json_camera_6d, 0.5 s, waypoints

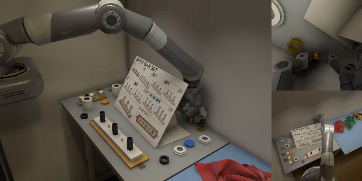R 266 133 1140, 13 79 61, -86 -22 46, 15, tips 0 -21 175, 30 98 175, 0 17 177, -30 98 175. Camera 664, -2 -90 -45
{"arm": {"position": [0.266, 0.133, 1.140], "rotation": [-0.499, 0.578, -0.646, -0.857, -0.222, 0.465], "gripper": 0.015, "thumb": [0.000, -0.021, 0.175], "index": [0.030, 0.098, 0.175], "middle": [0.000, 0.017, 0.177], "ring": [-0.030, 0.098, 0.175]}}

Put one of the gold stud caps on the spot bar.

{"arm": {"position": [0.262, 0.121, 1.101], "rotation": [-0.693, 0.465, -0.551, -0.719, -0.391, 0.574], "gripper": 0.000, "thumb": [0.000, -0.015, 0.173], "index": [0.030, 0.094, 0.177], "middle": [0.000, 0.008, 0.174], "ring": [-0.030, 0.094, 0.177]}}
